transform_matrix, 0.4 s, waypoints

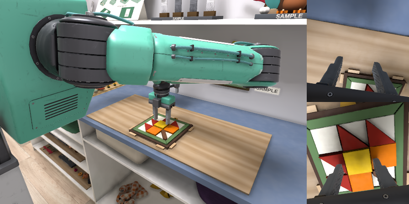R 473 -132 62, 0 0 -100, -1 -100 0, 56. L 674 -56 129, 0 0 -100, -2 -100 0, 56. Base. Camera -138 -569 484, 72 57 -41, 61 -79 -2
right matrix: 1.000 -0.007 0.000 0.473 -0.007 -1.000 0.004 -0.132 0.000 -0.004 -1.000 0.062; gripper: 0.056
left matrix: 1.000 -0.020 -0.002 0.674 -0.020 -1.000 -0.003 -0.056 -0.002 0.003 -1.000 0.129; gripper: 0.056
base: 0.000 0.000 0.000

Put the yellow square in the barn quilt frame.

right matrix: 1.000 0.003 0.001 0.476 0.003 -1.000 0.004 -0.168 0.001 -0.004 -1.000 0.112
left matrix: 1.000 -0.010 -0.001 0.674 -0.010 -1.000 0.006 -0.056 -0.001 -0.006 -1.000 0.130
